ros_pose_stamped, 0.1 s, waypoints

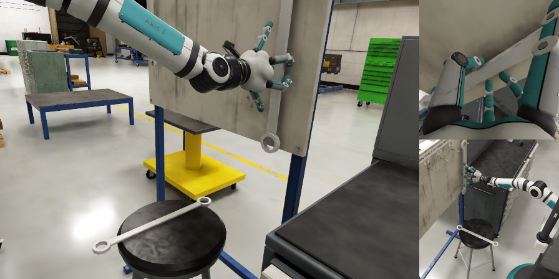R 239 948 1151, 0 100 -1, 100 0 0, 44, tips 0 -29 147, 113 -37 129, 18 24 147, -18 26 146, -111 -36 131. Camera 680 305 1212, -70 64 -33, 66 75 4
pose: {position: {x: 0.2393, y: 0.9481, z: 1.1514}, orientation: {x: -0.500, y: -0.502, z: -0.498, w: 0.499}}
gripper: {position: 0.0442}
thumb: {thumb_x: 0.0000, thumb_y: -0.0287, thumb_z: 0.1468}
index: {index_x: 0.1131, index_y: -0.0366, index_z: 0.1290}
middle: {middle_x: 0.0179, middle_y: 0.0241, middle_z: 0.1469}
ring: {ring_x: -0.0185, ring_y: 0.0256, ring_z: 0.1465}
little: {little_x: -0.1112, little_y: -0.0362, little_z: 0.1307}

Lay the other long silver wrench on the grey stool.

pose: {position: {x: 0.2389, y: 0.9502, z: 1.1518}, orientation: {x: -0.501, y: -0.502, z: -0.498, w: 0.500}}
gripper: {position: 0.0380}
thumb: {thumb_x: 0.0000, thumb_y: -0.0259, thumb_z: 0.1468}
index: {index_x: 0.1133, index_y: -0.0367, index_z: 0.1289}
middle: {middle_x: 0.0147, middle_y: 0.0212, middle_z: 0.1469}
ring: {ring_x: -0.0163, ring_y: 0.0227, ring_z: 0.1465}
little: {little_x: -0.1134, little_y: -0.0363, little_z: 0.1285}
